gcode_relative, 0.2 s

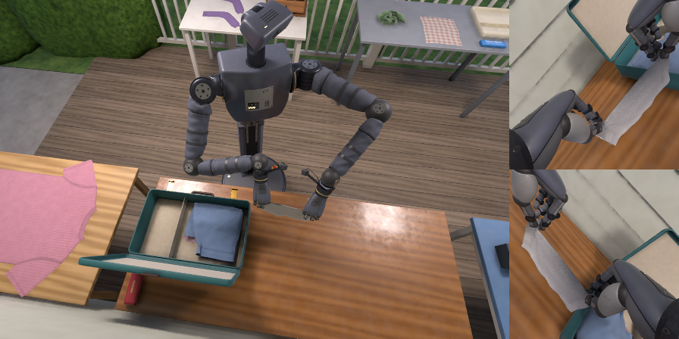R 484 -46 283, 3 0 -100, 99 -10 3, 0, tips 16 33 124, 21 47 125, 3 45 124, -12 47 122, -28 49 109. L 571 127 283, 3 -2 -100, -73 69 -3, 0, tips 15 -37 124, 22 -51 126, 7 -50 126, -13 -47 122, -28 -49 109. Base. Camera 877 -177 1392, -46 10 -88, 20 98 0

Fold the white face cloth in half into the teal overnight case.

T1 G91 G1 X-0.1 Y-0.9 Z-0.3
T1 M100 (thumb) 0.2 1.2 -0.4
T2 G91 G1 X0.0 Y0.0 Z0.0 A0.0 B0.0 C0.0 S0.4
M100 (base) 8.8 -0.3 -4.3
